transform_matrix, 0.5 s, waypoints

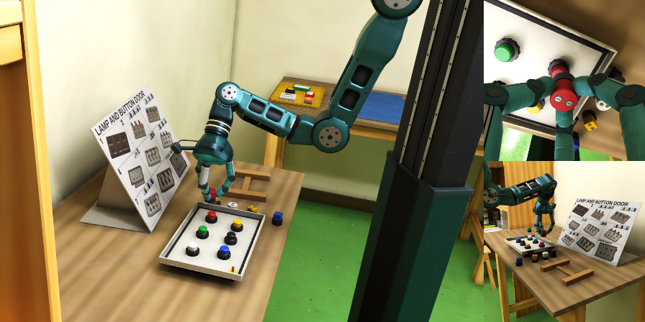R 433 -75 110, 0 0 -100, -54 -84 0, 20, tips 0 -19 152, 15 9 152, -16 9 152. Base. Camera 642 983 696, -24 -88 -42, -97 22 9
matrix: 0.839 -0.544 0.001 0.433 -0.544 -0.839 0.000 -0.075 0.000 -0.001 -1.000 0.110; gripper: 0.020; thumb: 0.000 -0.019 0.152; index: 0.015 0.009 0.152; middle: -0.016 0.009 0.152
base: 0.000 0.000 0.000

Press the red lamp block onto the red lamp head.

matrix: 0.815 -0.580 0.000 0.428 -0.580 -0.815 0.003 -0.068 -0.002 -0.002 -1.000 0.095; gripper: 0.005; thumb: 0.000 0.007 0.137; index: -0.016 -0.010 0.127; middle: 0.015 -0.008 0.128
